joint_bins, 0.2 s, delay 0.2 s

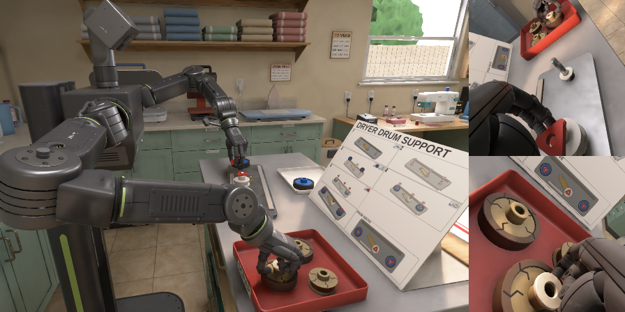R joints 105 97 -121 109 -115 41 -152, 440 -476 23, 0 0 -100, 100 -9 0, 22, tips 13 15 90, 14 63 91, 5 36 59, -9 34 51, -18 33 46. L joints 110 32 -114 115 93 -34 11, 439 -14 112, 0 0 -100, -31 95 0, 29, tips 12 -18 104, 20 -60 106, 5 -60 105, -9 -36 47, -18 -35 43. Torso joints 716. Base. Camera 257 -914 434, 19 93 -31, 98 -20 -1

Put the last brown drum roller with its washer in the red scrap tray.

128 128 130 129 129 130 128 70 128 128 128 128 128 128 128 128 128 128 128 128 128 128 128 128 128 128 128 128 128 128 44 128 128 128 128 128 128 128 128 128 128 128 128 128 128 128 128 128 128 128
